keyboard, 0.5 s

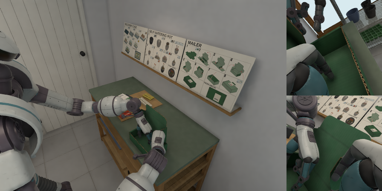R 83 742 632, 14 84 52, 22 -54 81, 11, tips 21 36 153, 23 80 155, 9 54 93. L 3 842 743, 1 100 0, -72 0 70, 40, tips 22 -16 153, 21 -99 155, 8 -54 93. Base. Camera 866, 0 55 84, 100 1 0

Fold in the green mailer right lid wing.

R> d7 f2 w42 i10 e9 l4 L> x15 index 1 -1 -1
